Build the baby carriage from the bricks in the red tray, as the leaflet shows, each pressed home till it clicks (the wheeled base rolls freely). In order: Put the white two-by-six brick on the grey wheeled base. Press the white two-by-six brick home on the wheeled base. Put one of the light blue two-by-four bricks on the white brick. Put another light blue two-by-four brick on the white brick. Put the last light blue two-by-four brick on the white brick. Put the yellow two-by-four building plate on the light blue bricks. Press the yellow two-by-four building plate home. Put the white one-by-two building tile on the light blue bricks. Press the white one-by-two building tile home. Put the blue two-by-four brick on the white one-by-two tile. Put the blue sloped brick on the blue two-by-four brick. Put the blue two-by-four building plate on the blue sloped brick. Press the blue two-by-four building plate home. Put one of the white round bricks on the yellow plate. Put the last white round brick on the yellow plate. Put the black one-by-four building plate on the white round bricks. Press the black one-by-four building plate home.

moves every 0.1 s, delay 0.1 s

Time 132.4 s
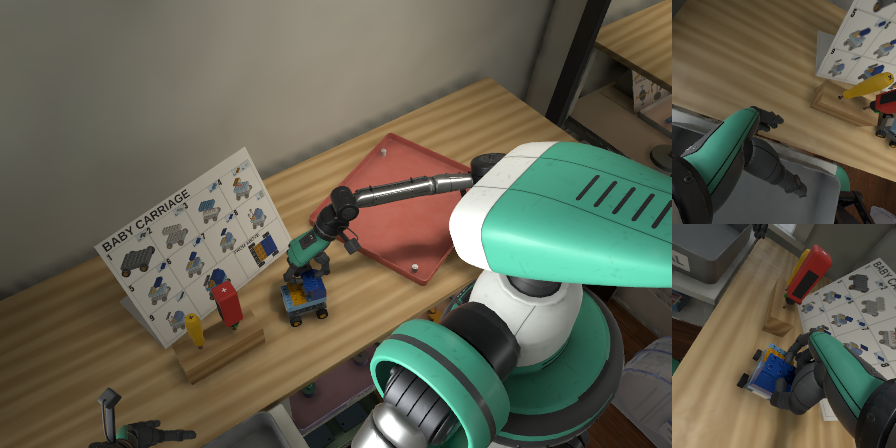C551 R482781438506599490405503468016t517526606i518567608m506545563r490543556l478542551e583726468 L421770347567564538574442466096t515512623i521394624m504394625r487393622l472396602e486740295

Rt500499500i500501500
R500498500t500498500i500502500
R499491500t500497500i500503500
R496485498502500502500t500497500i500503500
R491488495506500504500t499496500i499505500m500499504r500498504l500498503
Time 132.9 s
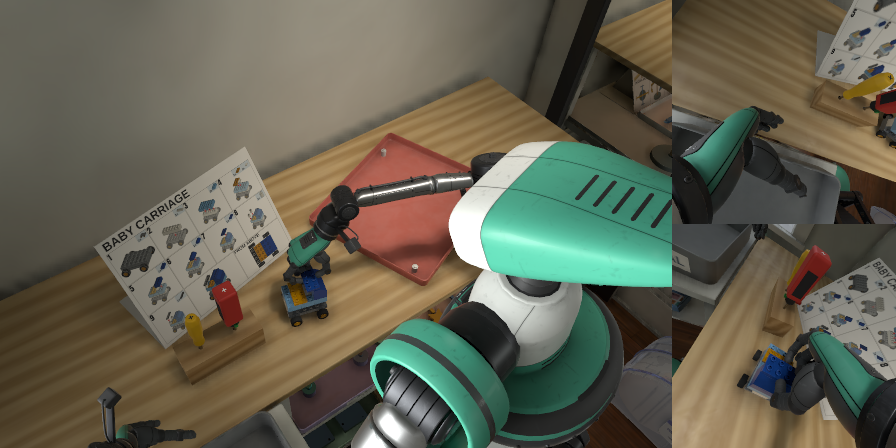C551 R482780438507599490405503468019t517524607i518569609m506545563r490543556l478542551e583726468 L421770347567564538574442466096t515512623i521394624m504394625r487393622l472396602e486740295

R487495492508500506500i499504499m500498507r500499503
R490498494506500504500m500499509r500498507l501498506
Rl500500504
R500500500m500501505r500500504l501500503
Rr500500502l500500502
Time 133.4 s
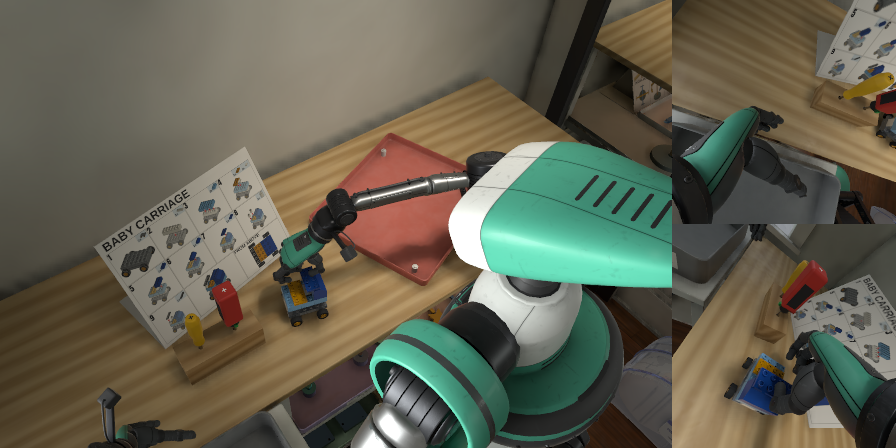C551 R477777436501600499405500468024t517520607i517574608m506543571r490541562l478540556e580725468 L421770347567564538574442466096t515512623i521394624m504394625r487393622l472396602e486740295

Rr500500502
Rl500500502
Rr500500502
Rr500499501
Rl501499501
R500503500
R500507500
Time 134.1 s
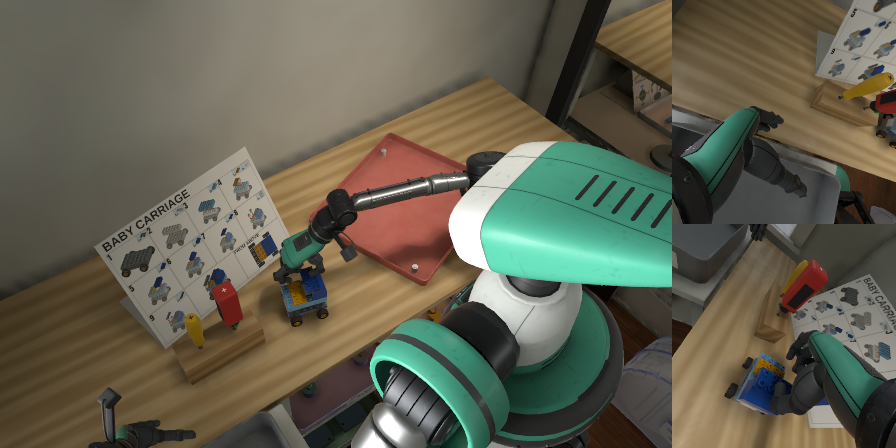C551 R477777436501600499405500468025t516520606i517574608m506544574r490540566l478540559e580725468 L421770347567564538574442466096t515512623i521394624m504394625r487393622l472396602e486740295

R500509499
R500508500
R500508500
R501510500
R501511501
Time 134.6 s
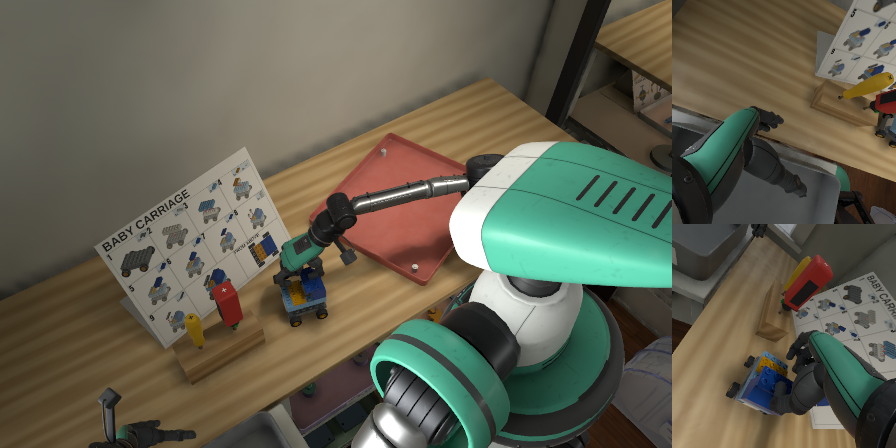C551 R477780435500600499405500468024t516521605i517574608m506544574r490540566l479539560e580726467 L421770347567564538574442466096t515512623i521394624m504394625r487393622l472396602e486740295

R501510501
Rt501498502
Rt501497503
R501507501
R502503501t501496503
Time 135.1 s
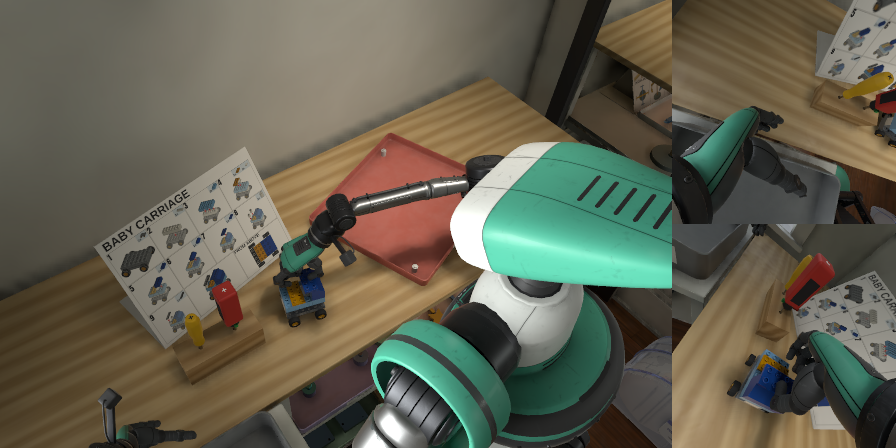C551 R477780435501600499405501468023t516522605i517574608m506544574r490540566l479539560e580726466 L421770347567564538574442466096t515512623i521394624m504394625r487393622l472396602e486740295

R501499500t500496503
R501495500
R501489500
R500483500t500501500e500491505
R500477500t500502499
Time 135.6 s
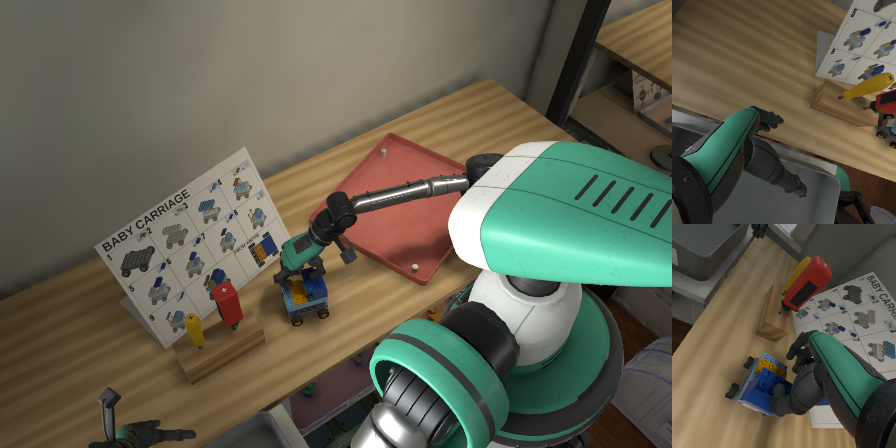C551 R477778435501600499405501468027t516518608i517574608m506544574r490540566l479539560e580725467 L421771347567564538574442466096t515512623i521394624m504394625r487393622l472396602e485740295

R500476500
R500483500t500501499
hold
hold
hold
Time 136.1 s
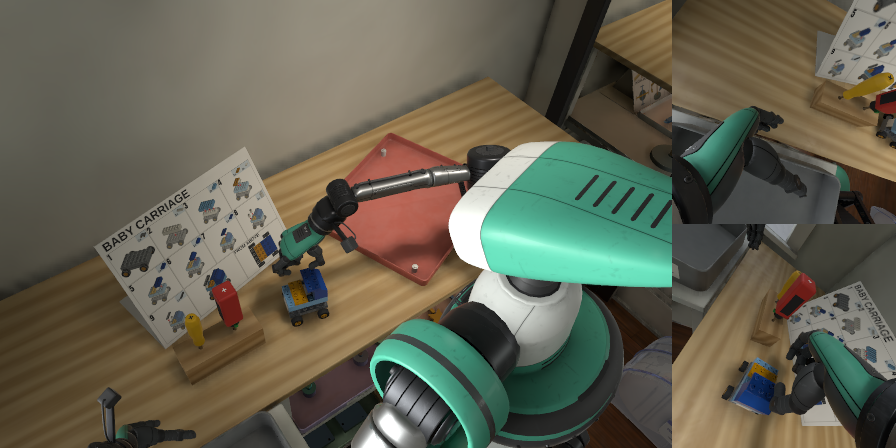C551 R477769435500600499405500468025t516519607i517574608m506544574r490540566l479539560e580721469 L421770347567564538574442466096t515512623i521394624m504394625r487393622l472396602e486740295

Rt500500501i499501502
Rt501496508i498507510
Rt503486515i498519516
Rt499475516i499525514
Rt499473509i501519507
Rt498483501i501510500
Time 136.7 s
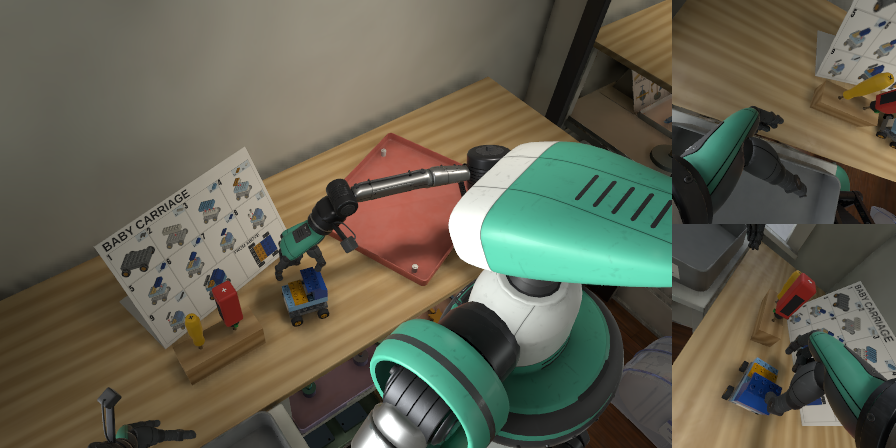C551 R477769435501600499405500468056t518501624i514599625m506544574r490540566l479539560e580721469 L421770347567564538574442466096t515512623i521394624m504394625r487393622l472396602e486740295

Rt498492498i501505499
hold
hold
Rt500499500
R506499502500502500500t500510501i500496501
R519497507500507500500t500516501i499490501
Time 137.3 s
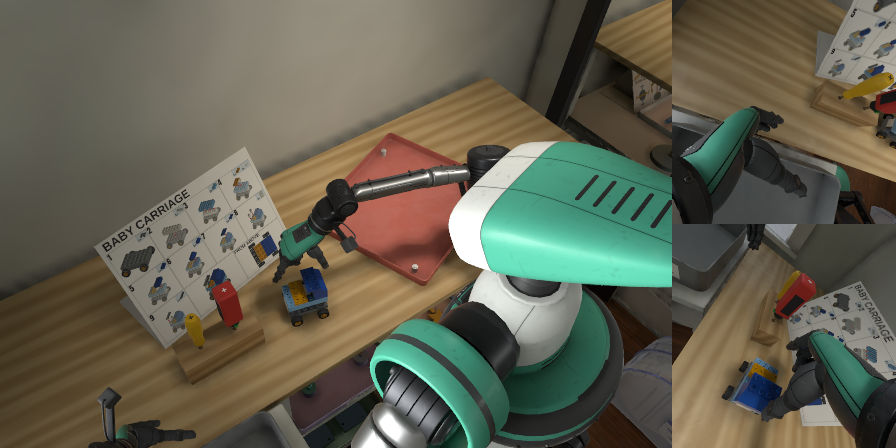C551 R477769435501600499405500468072t515488623i515604624m506544574r490540566l479539560e580721469 L421770347567564538574442466096t515512623i521394624m504394625r487393622l472396602e486740295

R532496513500514500500t500515501i500488501
R542498517500521500500t500512500i500491500
R548500519500525500500t500512500i500491499
R551502519500527500500t500514500i500490500
R551504519500529500500t500513500i500489500
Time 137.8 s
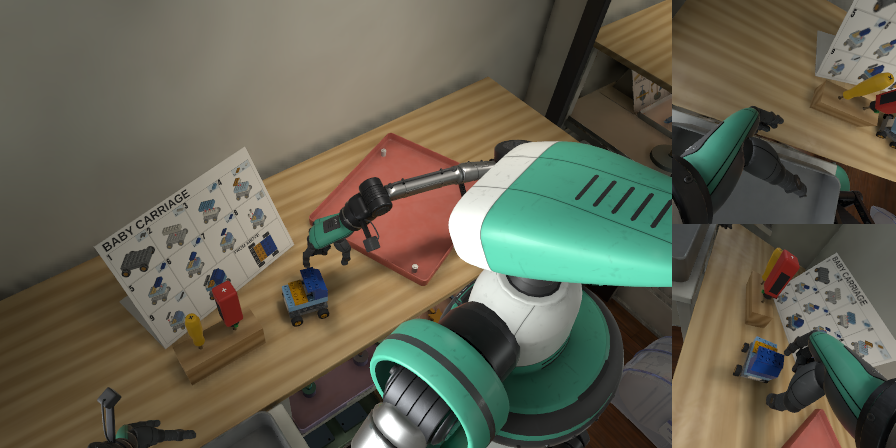C551 R495768442500600499400500497044t515508624i515589626m506544574r490540566l479539560e599722474 L421770347567564538574442466096t515512623i521394624m504394625r487393622l472396602e485740295

R551506520500529500500t500510500i500488500e546495500
R551508520500529499500t500508500i500489500e543492499
R551509520500529499500t500498500i500498500
R550513519500529499500t501505499i501493499m500500499r500500499l500500499
R549517519500529499500t500501500i500495500m500500501r500501500l500501500
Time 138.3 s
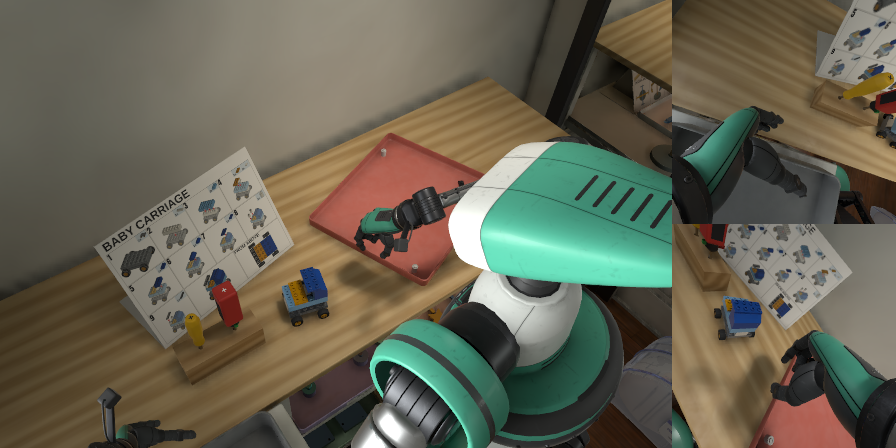C551 R522771452499600499413500548022t515522624i515574626m506544574r490540566l479539560e624719473 L421770347567564538574442466096t515512623i521394624m504394625r487393622l472396602e485740295

R546523519501527499500t500504499i500494499m500499500
R541530517501524499500t501510498i501490498m500500498r500501498l500500498
R532534513500519499500t500499500i499500500m499500500r500500501l500499500
R521535508500511499500t500504499i500495499m500500499r500500499
R511531505500505499500t499496501i499504501m500500502r500499501
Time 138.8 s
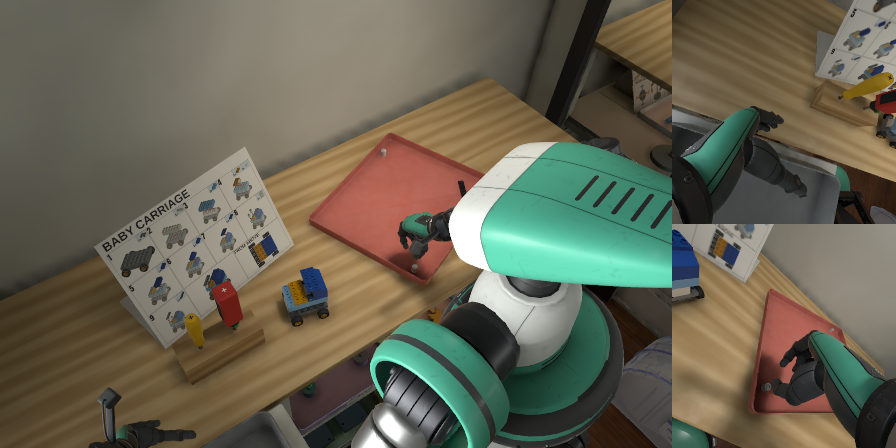C551 R545784461500600500443500582010t516529623i516564624m506543573r490541565l479539558e639717469 L421770347567564538574442466096t515512623i521394624m504394625r487393622l472396602e485740295

R505525502
R502517500r500500501
R500508500
hold
hold
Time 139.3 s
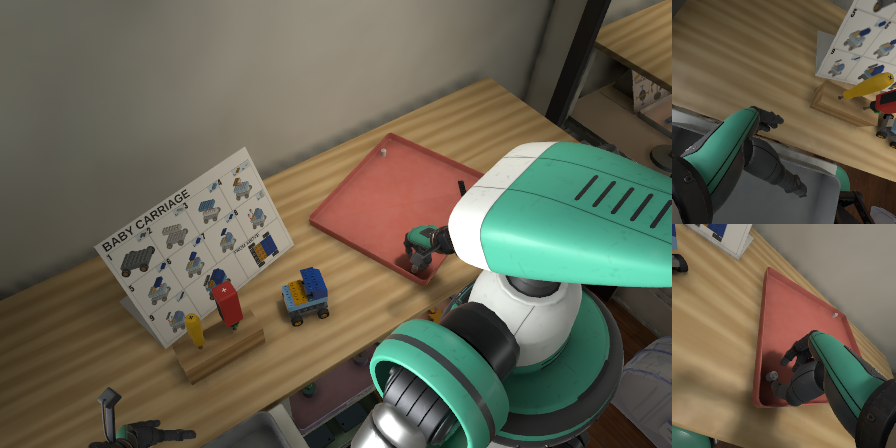C551 R548796462500600500447500585016t515525624i515568625m506543574r490540566l479539559e639720467 L421770347567564538574442466096t515512623i521394624m504394625r487393622l472396602e485740295

hold
hold
R501506500t500504500i500496500
R501513500e497502500
R501513499i500496500
R500509500t500503500i500496500
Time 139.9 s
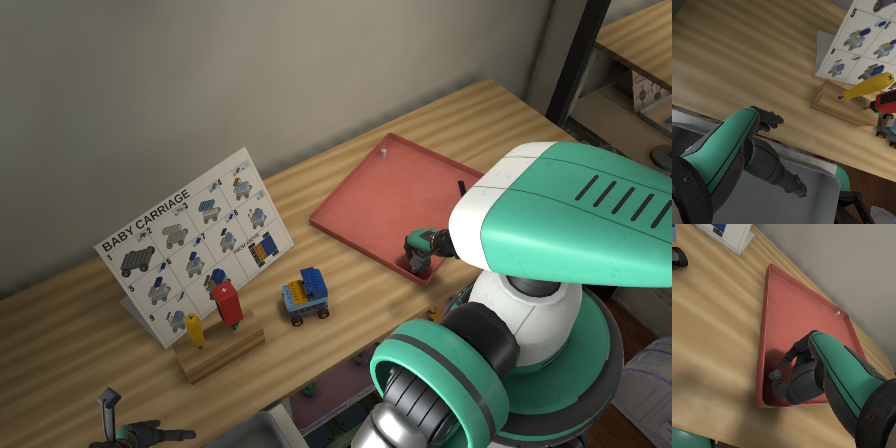C551 R548799462500600500447500585012t515528624i515565625m506543574r490540566l479539559e638721467 L421770347567564538574442466096t515512623i521394624m504394625r487393622l472396602e485740295

R501506499t500503500i500496500
R500502500t500503500i500496500
Rt500503500i500495500
R500501500t500503500i501495500
Rt500501500i500499500
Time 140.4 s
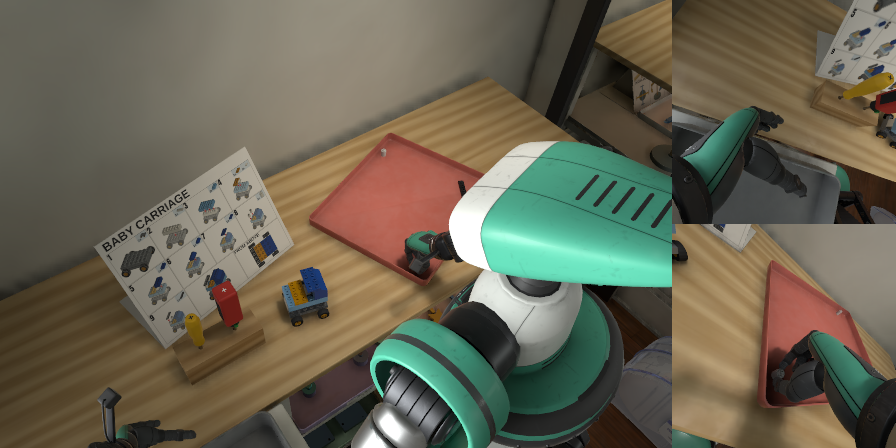C551 R548802462500600500447500585006t515532624i515560626m506543574r490540566l479539559e638722467 L421770347567564538574442466096t515512623i521394624m504394625r487393622l472396602e486740295

Rt500505499i501495498m500500499r500500499l500501500
Rt501511496i502488495m500500497r500500497l501501498
Rt502516495i503483494
Ri503485494m500500497r500500497l501500497
Rt501516495m500500497r500500497
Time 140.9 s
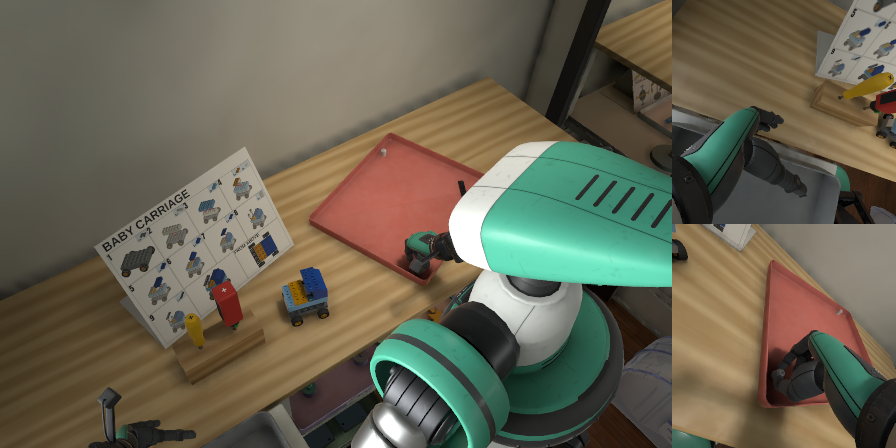C551 R549802462500600500447500585003t515533624i516558625m506544572r490540564l479540558e638722467 L421770347567564538574442466096t515512623i521394624m504394625r487393622l472396602e486740295

R500497500m500500497l500500498
R500487500t502516495m500500497r500500497l500500498
R499475501
R496465502500500501500m500500497r500500497l500501498
R490459504501500502500
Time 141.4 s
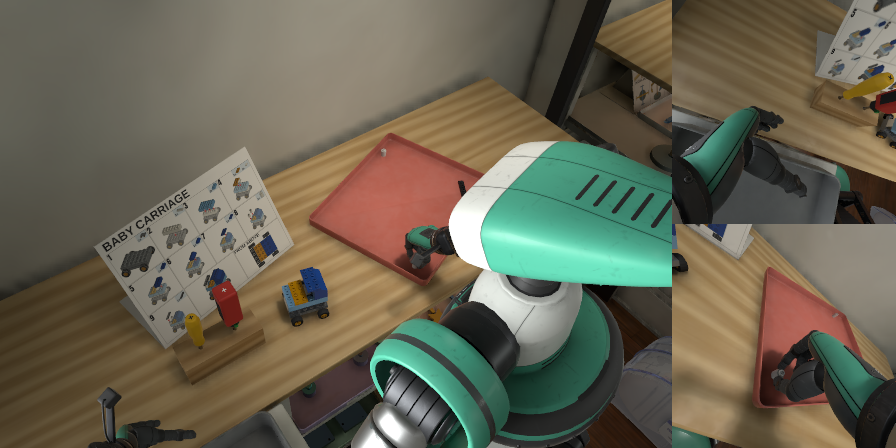C551 R548795462500600500447500585003t515533624i517558625m506544568r491540560l479539554e639720467 L421770347567564538574442466096t515512623i521394624m504394625r487393622l472396602e486740295

R478456504505500505500t503516495m500500497r500501497l500501498
R466456503508500510500
R454463499509500514500t504516495m500501497l500501498e472515506
R447471495509500515500r499501499
R443479490506500512500
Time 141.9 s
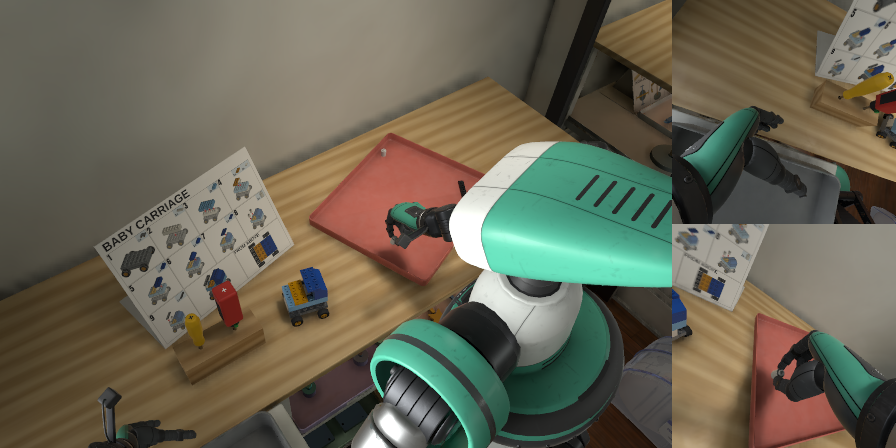C551 R530773464484598511448482584003t515533624i517558625m506544564r491541557l478541552e633720470 L421770347567564538574442466096t515512623i521394624m504394625r487393622l472396602e485740295

R441485485502500508500
R440491481499499505500r500502499e442522494
R440494479498499504500e441516491
R441497477497499502500e440513486
R442501474496499498500e438510481
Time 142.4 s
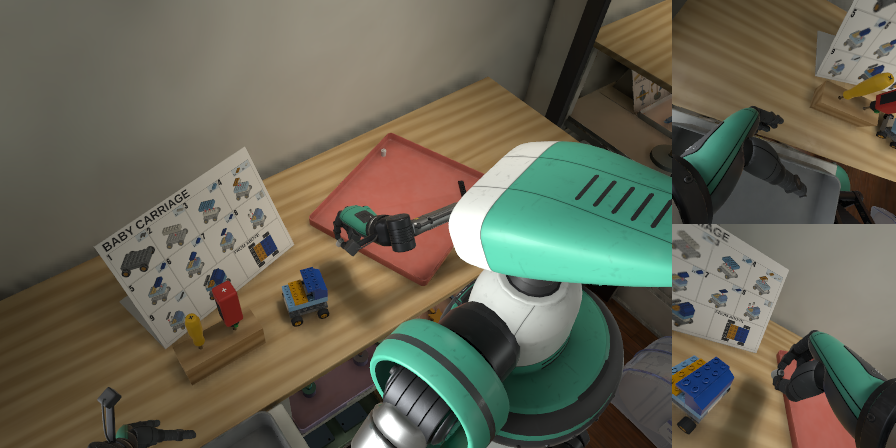C551 R498767455472595512450475583004t516533624i517558625m506545563r490543556l478541551e603733468 L421770347567564538574442466096t515512623i521394624m504394625r487393622l472396602e485740295

R443505473494500491500e434503476
R446510473493500485500e432496470
R454515475494499483500e440492468
R465520479495499484500e452491468
R480523487497500490500e472496477
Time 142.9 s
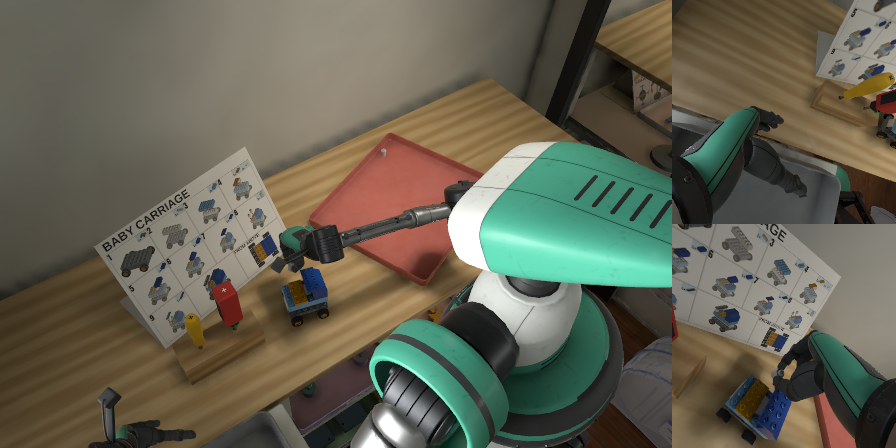C551 R470772441494600502446495584004t516533624i517558625m506545563r490543556l478541551e569734454 L420771347567564538574442466096t515512623i521394624m504394625r487393622l472396602e486740295

R493522495499500496500
R500520500
R501514501
R500507500
Rt504516494i501486495
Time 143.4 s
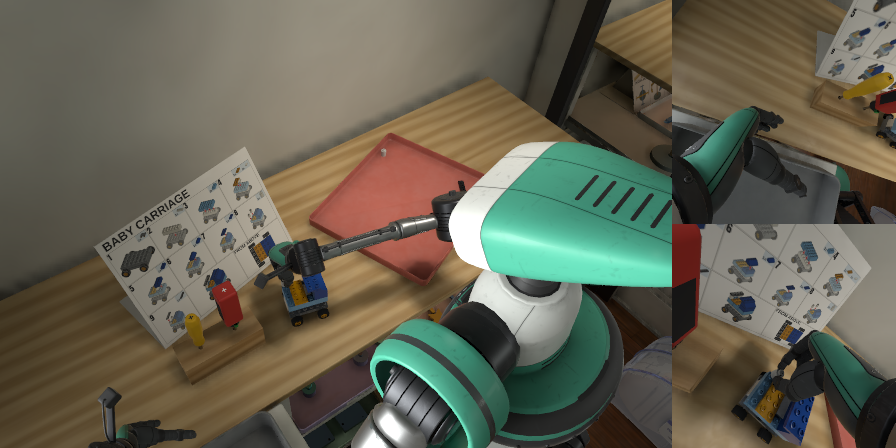C551 R467782439500600500446500584004t516533624i517558625m506545563r490543556l478541551e561734447 L421770347567564538574442466096t515512623i521394624m504394625r487393622l472396602e485740295

hold
hold
R501500501
Rt501514495i502484494
hold
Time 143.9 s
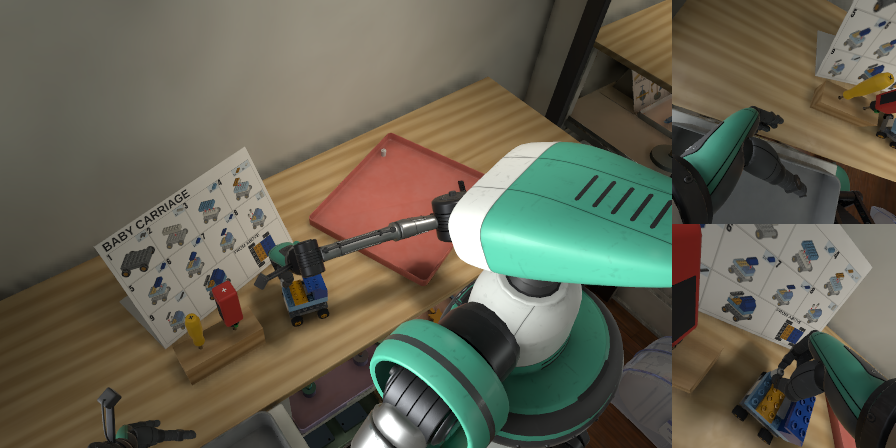C551 R467782439500600500446500584003t519534623i516559625m506545563r490543556l478541551e561734447 L421770347567564538574442466096t515512623i521394624m504394625r487393622l472396602e485740295

hold
R500500500
Rt499514495
hold
hold
R501501499502500500500
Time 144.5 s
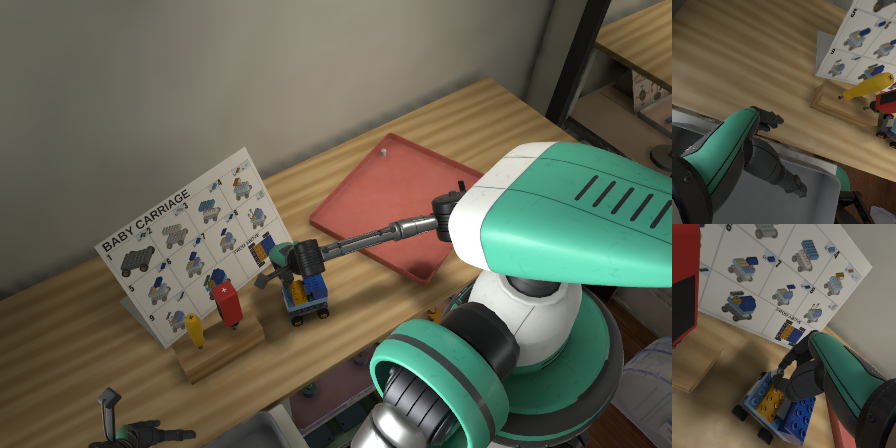C551 R467782439500600500446500584003t518534623i516559625m506545563r490543556l478541551e562734447 L421770347567564538574442466096t515512623i521394624m504394625r487393622l472396602e485740295

R501502499505500500500
R501503499505499500500
R501504500503499500500
R501504500
R501504500t499514496
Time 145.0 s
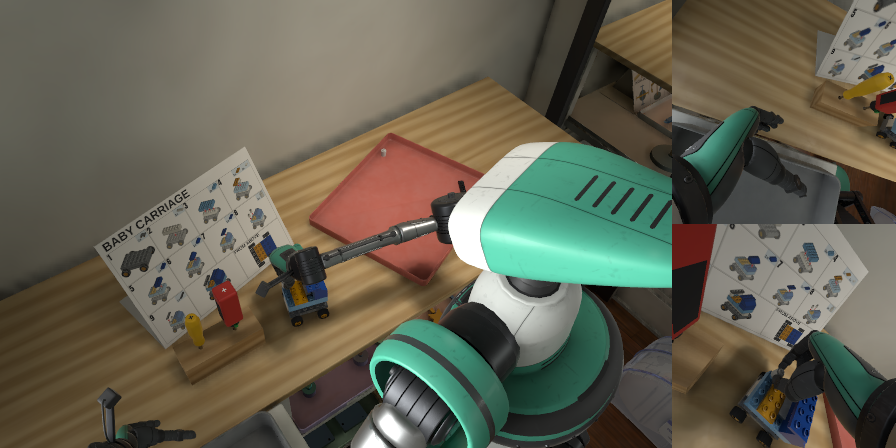C551 R468784439500600506446495584003t518534623i516559625m506545563r490543556l478541551e561734447 L421770347567564538574442466096t515512623i521394624m504394625r487393622l472396602e485740295

hold
R500501500
R500501500
R500502500
R500503500
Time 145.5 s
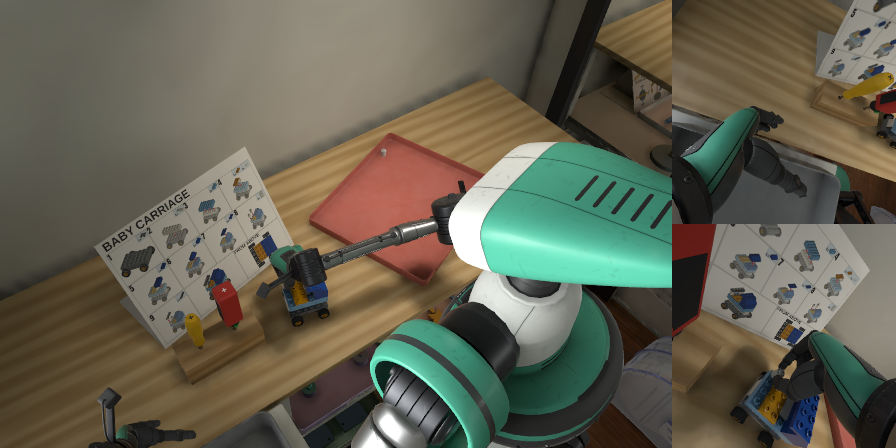C551 R468784439500600506445495584003t516534624i516559625m506545563r490543556l478541551e561735446 L421770347567564538574442466096t515512623i521394624m504394625r487393622l472396602e485740295

hold
R501503500
hold
hold
hold
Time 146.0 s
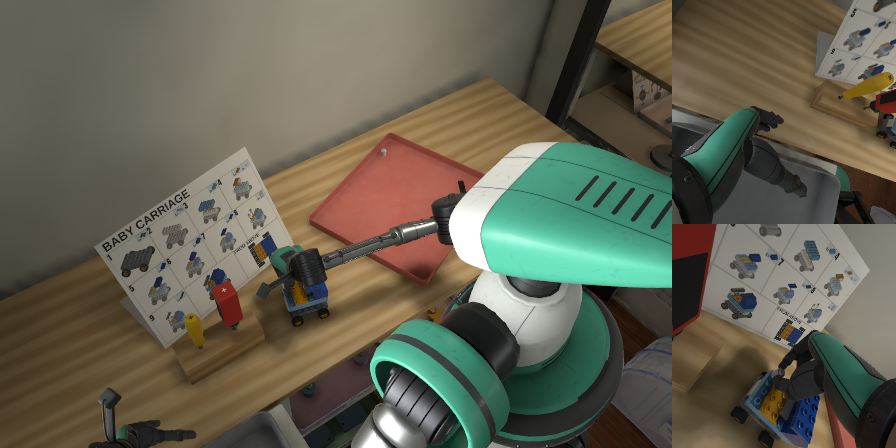C551 R468785439500600506445495584003t516534624i516559625m506545563r490543556l478541551e561735446 L421770347567564538574442466096t515512623i521394624m504394625r487393622l472396602e485740295

hold
R500502500
R500500500t499514495i503483494
R501499500
R501497500
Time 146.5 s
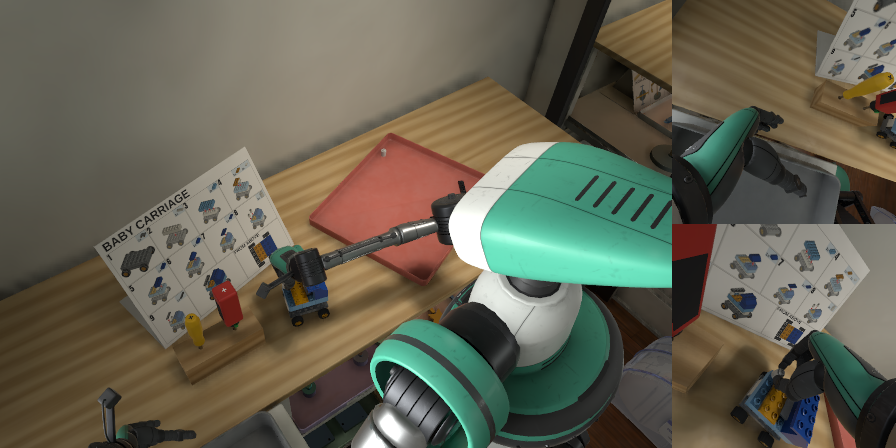C551 R468784439500600506445495584003t516534624i516559625m506545563r490543556l478541551e561735446 L421770347567564538574442466096t515512623i521394624m504394625r487393622l472396602e485740295

R500496500
hold
hold
Rt503515495
hold
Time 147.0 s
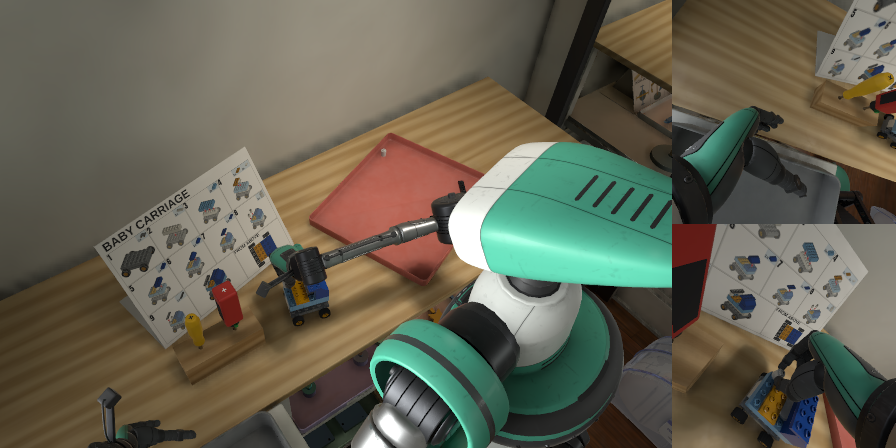C551 R468783439500600506445495584003t514534624i516559625m506545563r490543556l478541551e561734447 L421770347567564538574442466096t515512623i521394624m504394625r487393622l472396602e485740295

hold
hold
hold
R501500500500500501500
R502501500499500502500
R502501500499500502500
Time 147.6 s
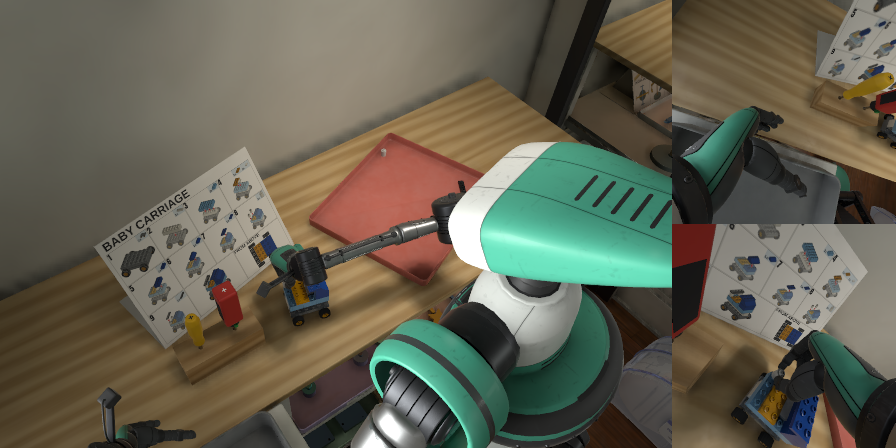C551 R468783439499600506446494584003t514534624i516559625m506545563r490543556l478541551e562735447 L421770347567564538574442466096t515512623i521394624m504394625r487393622l472396602e485740295

R501501501
hold
R500501500
R500501500
R500501500
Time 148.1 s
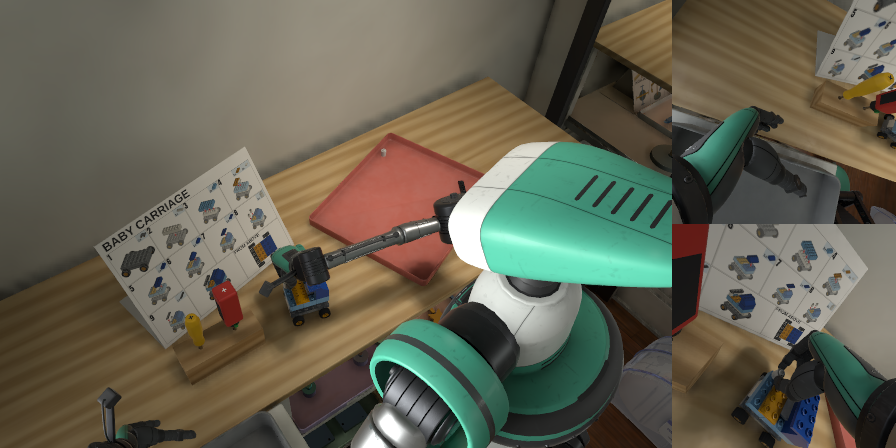C551 R468784439498600505446494584003t514534624i516559625m506545563r490543556l478541551e563735447 L421770347567564538574442466096t515512623i521394624m504394625r487393622l472396602e485740295

R500501500
R500501500
R500502500t504515495i503484494
hold
hold
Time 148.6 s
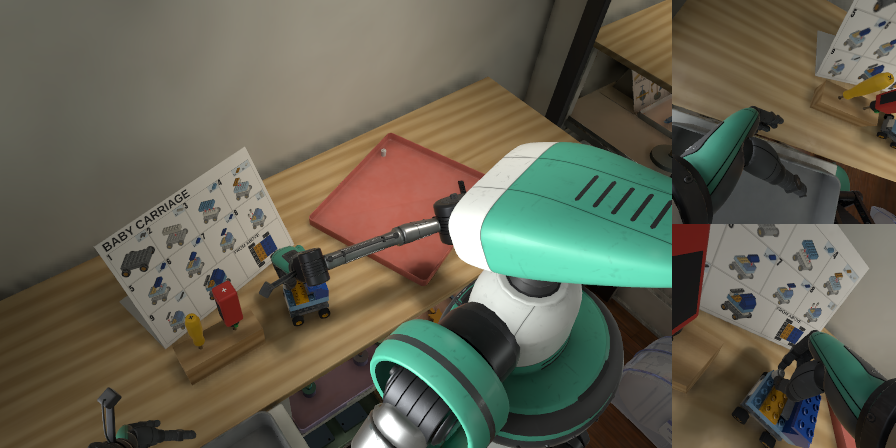C551 R468785439498600505446494584003t515534624i517559625m506545563r490543556l478541551e563736447 L421770347567564538574442466096t515512623i521394624m504394625r487393622l472396602e485740295

hold
hold
R501503500
R501504500
R501505500
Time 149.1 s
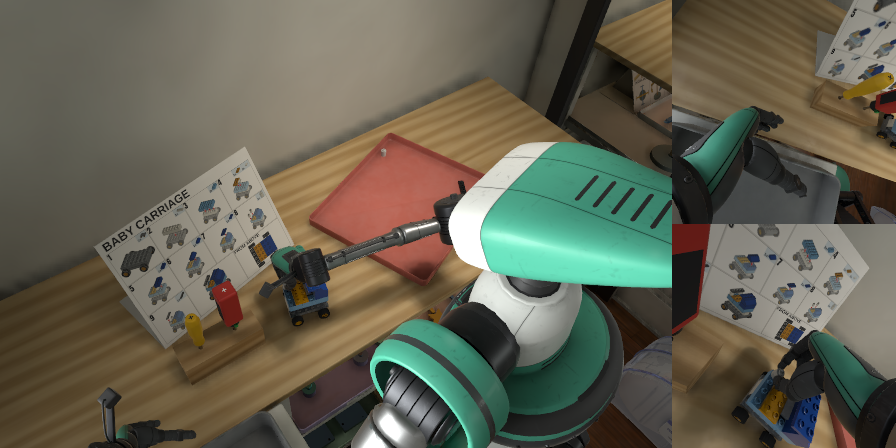C551 R468785439498600505446494584003t516534624i517559625m506545563r490543556l478541551e563736447 L421770347567564538574442466096t515512623i521394624m504394625r487393622l472396602e485740295

R500504500
hold
hold
R501502500t502511497i501488496 L500489500
Rt501504499i500496499 L500478500
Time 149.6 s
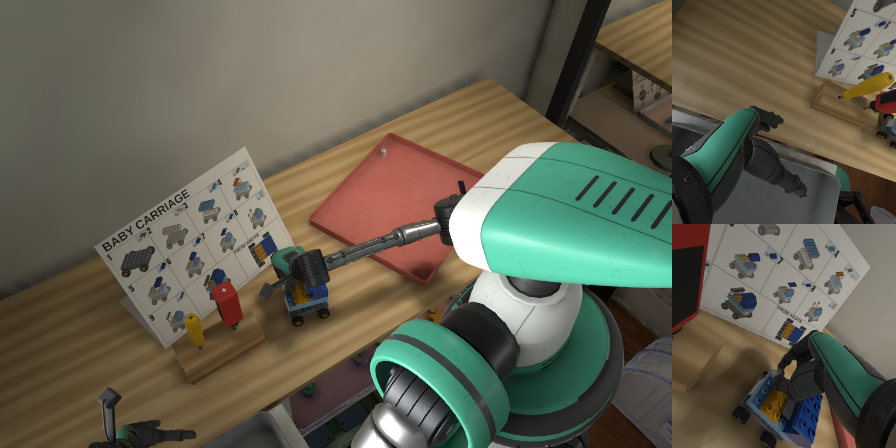C551 R468786439498600506446494584003t516534624i517559626m506545563r490543556l478541551e563736447 L421770347567564538574442466096t515512623i521394624m504394625r487393622l472396602e485740295

R501501500t500499500i500501500 L500468500
Rt500499500i500501500 L500464501e491483490
R500500500t500498500i500501500 L500465501e491477485
R500499500t500498500i500502500 L500471500e493479486
R500497500t500496500i500504500 L500483500e496488492
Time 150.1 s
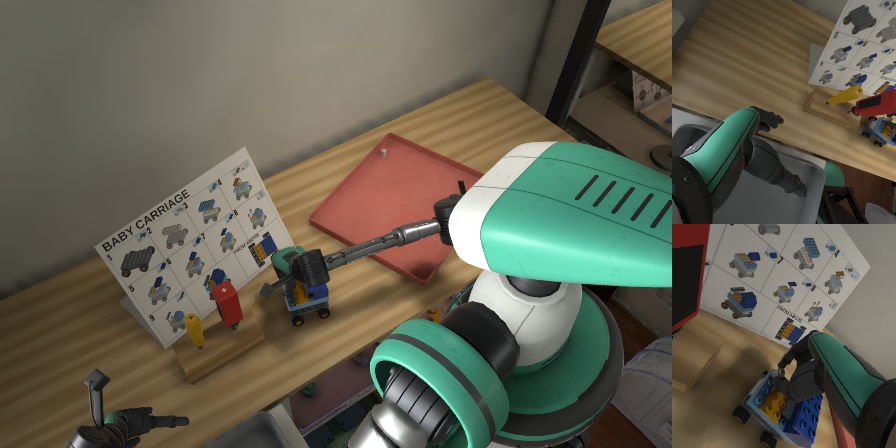C551 R468786439498600505446494584007t515532624i517561626m506545563r490543556l478541551e563736447 L421753347567564538574442466096t515512623i521394624m504394625r487393622l472396602e482733291

R500493500
R500485500t500498500i499504500m500499503r500499502l500499501
R500476500m500499506r500496503l501497503e498491506
R500466501t500499500r500499505l501498505e497488508
R501459500i499500500m500500506r500499504l500499503e495486508
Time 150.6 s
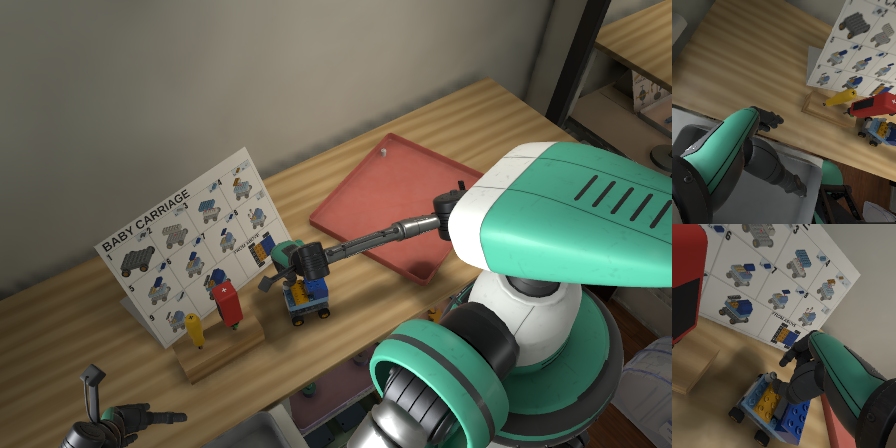C551 R468778439498600505446494584012t515528624i516566626m506544567r490541558l479539553e562734448 L421750347567564538574442466096t515512623i521394624m504394625r487393622l472396602e481730289

R501454499m500500505r500500507l500500502e493485507
R500450500m500500505r500499505l500501503e492483506
R500451499499500500500m500500502e491482504
R500454499m500500502r500500502l500501503
R501461500l500500502
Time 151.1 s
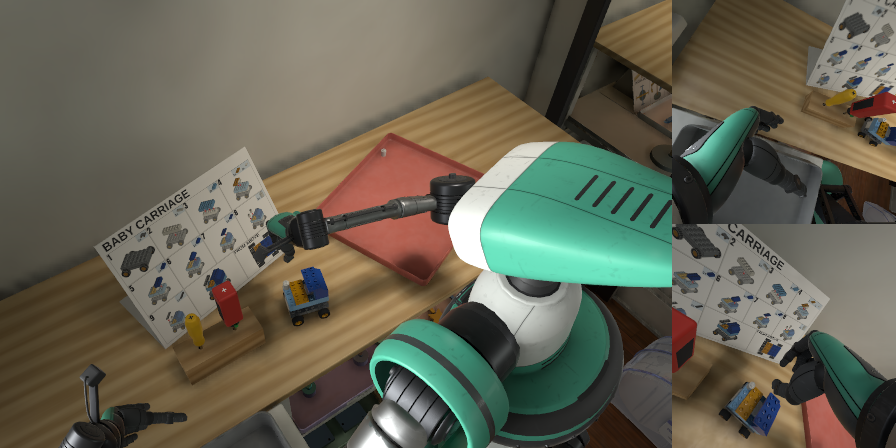C551 R468752439497600505446494584013t515528624i515566626m507543573r490540565l478540558e559726452 L420750347567564538574442466096t515512623i521394624m504394625r487393622l472396602e481730289

R501469500
R500482500
Rl501499500
hold
hold
R500502500 L501501500
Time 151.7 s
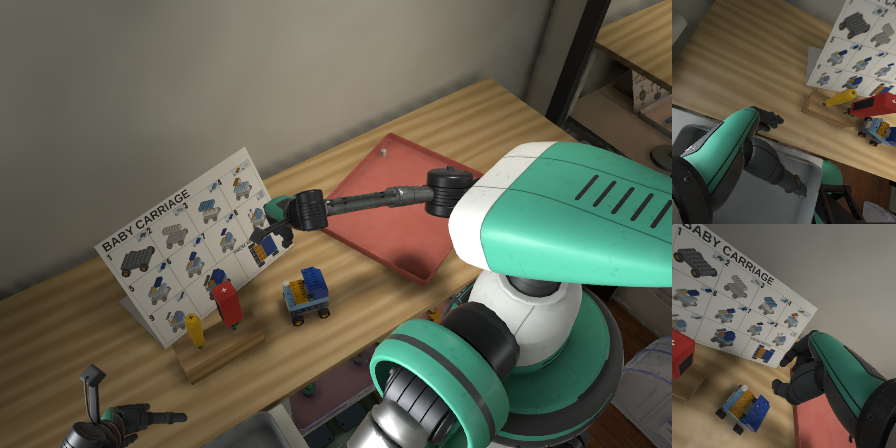C551 R468742439497600505446495584013t515528624i515566626m507543574r490540566l479539559e556720452 L421751347567564538574442466096t515512623i521394624m504394625r487393622l472396602e481730289

R500508500e499518494 L500507500e500511503
R500517500e497534490 L500516500e499521505
R500525501e497542489 L500524500e499528505
R499527501e498542489 L499527500499500500500e500528505
R500525500e497537491 L500524500e499526504
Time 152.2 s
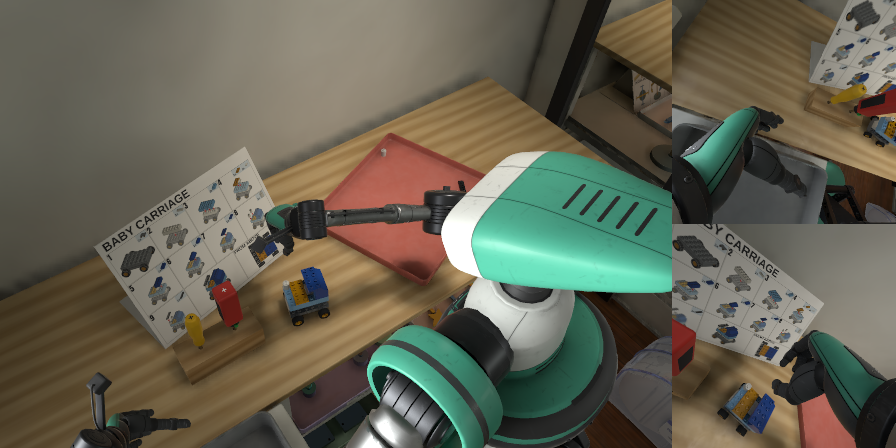C551 R468750439498600504446495584013t515528624i515566626m507543574r490540566l479539559e556732449 L421759347567564538574442466096t515512623i521394624m504394625r487393622l472396602e481738291

R501522500e497533493 L501521500e499525503
R501519500500500500500e496531494 L501519500e499524503
R500519500e495531493 L500519500e498524503
R500520500e495532492 L500520500e498524503
R500520500e495533491 L500519500e499525504
